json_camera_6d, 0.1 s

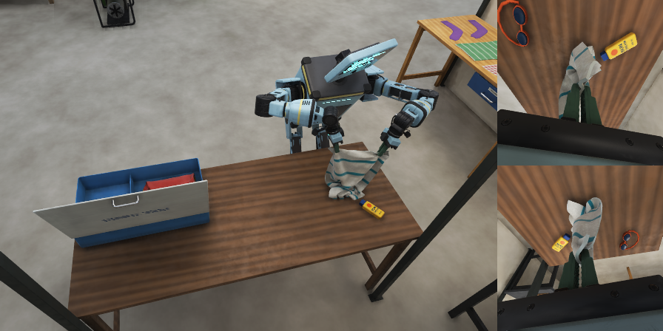R 434 -80 1641, 30 70 65, -14 -64 76, 6. L 671 -63 1697, -30 73 62, 1 65 -76, 5. Base. Camera 1488, 3 -66 -75
{"right": {"position": [0.434, -0.080, 1.641], "rotation": [-0.942, 0.321, 0.097, -0.140, -0.640, 0.756], "gripper": 0.006}, "left": {"position": [0.671, -0.063, 1.697], "rotation": [0.955, 0.220, 0.201, 0.011, 0.649, -0.761], "gripper": 0.005}, "base": [0.000, 0.000, 0.000]}

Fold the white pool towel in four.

{"right": {"position": [0.425, -0.090, 1.626], "rotation": [-0.939, 0.333, 0.089, -0.149, -0.624, 0.767], "gripper": 0.005}, "left": {"position": [0.663, -0.076, 1.688], "rotation": [0.951, 0.171, 0.259, 0.090, 0.648, -0.756], "gripper": 0.003}, "base": [0.000, 0.000, 0.000]}
